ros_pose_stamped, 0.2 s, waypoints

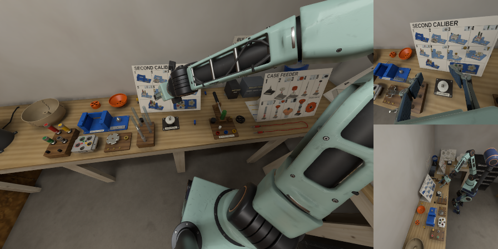R 401 402 262, 48 52 -70, 73 -69 -1, 80. Base. Camera -11 157 678, 54 18 -82, 32 -95 0
pose: {position: {x: 0.4008, y: 0.4020, z: 0.2616}, orientation: {x: -0.848, y: -0.364, z: -0.351, w: 0.157}}
gripper: {position: 0.0804}
base: {forward: 0.0000, left: 0.0000, turn_left: 0.000}

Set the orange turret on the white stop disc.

pose: {position: {x: 0.4004, y: 0.4025, z: 0.2614}, orientation: {x: -0.848, y: -0.364, z: -0.351, w: 0.156}}
base: {forward: -0.0014, left: 0.0099, turn_left: 0.018}
